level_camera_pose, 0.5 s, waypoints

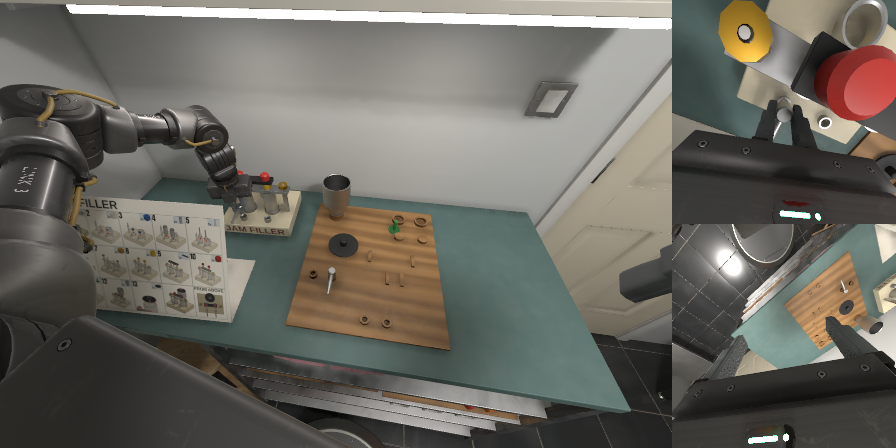R 249 155 55, -10 98 16, -83 -18 54, 110. L -302 548 594, -2 99 16, 99 0 12, 21. Base. Head 21 46. Camera 643, 0 72 69, 100 0 0
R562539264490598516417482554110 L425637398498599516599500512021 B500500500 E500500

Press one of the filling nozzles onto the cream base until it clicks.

L425638399498599517599500513012 E499500
